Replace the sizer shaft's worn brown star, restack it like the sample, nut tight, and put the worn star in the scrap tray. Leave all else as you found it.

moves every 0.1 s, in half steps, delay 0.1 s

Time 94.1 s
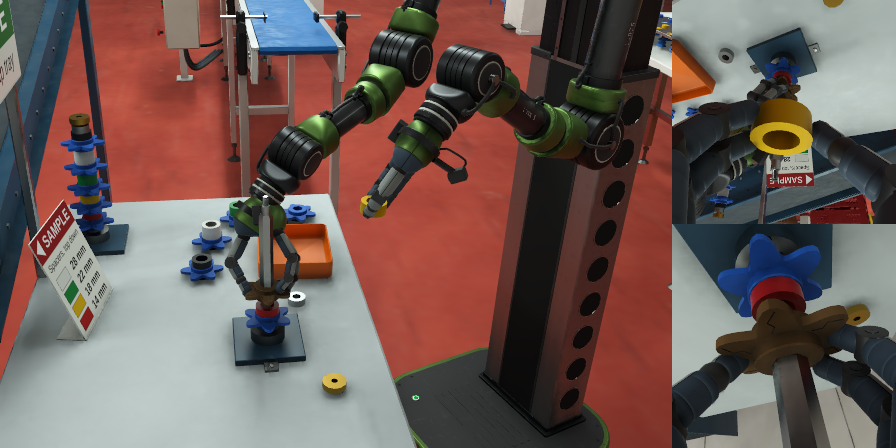C528 R474671519511582444599489502045t500469645i512535647m488526646e536602619 L518626504454587517465500406030t500523644i512477646m488476647e612616557

R502398503
R502394503
R502392503
R501392502
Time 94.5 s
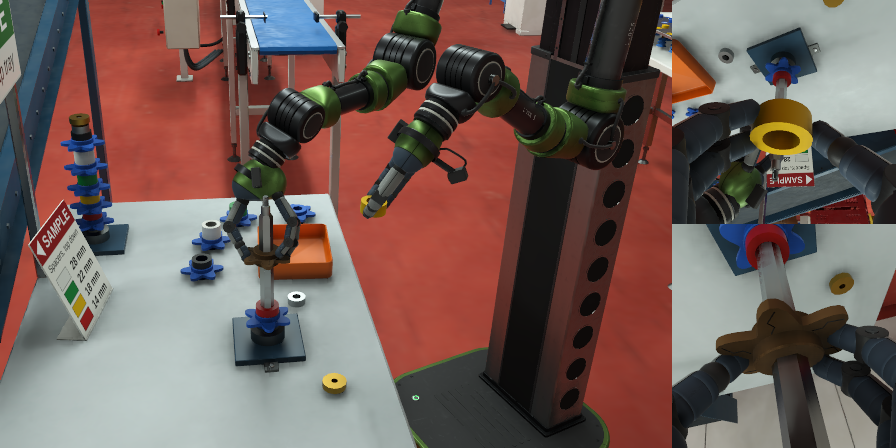C528 R474655519511582444599489502045t500469645i512535647m488526646e538603621 L518626504454587517465500406030t500523644i512477646m488476647e612616557

R501392502
R502394503
R502396503
R501404502
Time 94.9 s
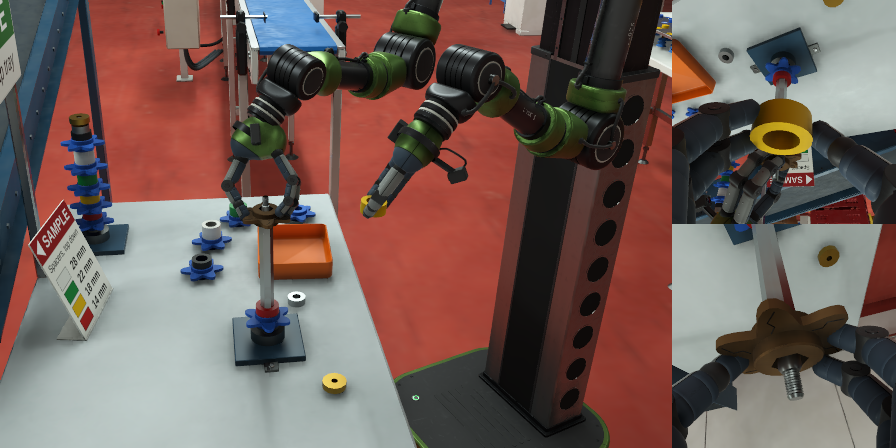C528 R474636519511582444599489502045t500469645i512535647m488526646e537603620 L518626504454587517465500406030t500523644i512477646m488476647e612616557

R501412504
R502424520
R505436543500502500500
R509458576500506500500
